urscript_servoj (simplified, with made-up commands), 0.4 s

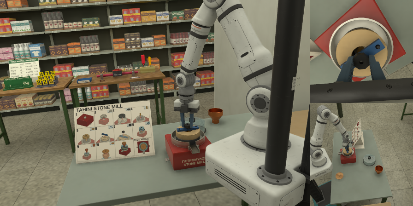R joints -11 23 134 0 22 65, 422 69 179, 0 0 -100, -81 -59 0, 30. Torso joints 589. Base. Camera -403 692 648, 83 -46 -32, -50 -86 -8
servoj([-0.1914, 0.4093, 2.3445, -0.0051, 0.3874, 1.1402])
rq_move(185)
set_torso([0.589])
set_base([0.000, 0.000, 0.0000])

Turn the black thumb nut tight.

servoj([-0.1931, 0.4144, 2.3409, -0.0044, 0.3881, 2.0076])
rq_move(254)
set_base([0.000, 0.000, -0.0001])
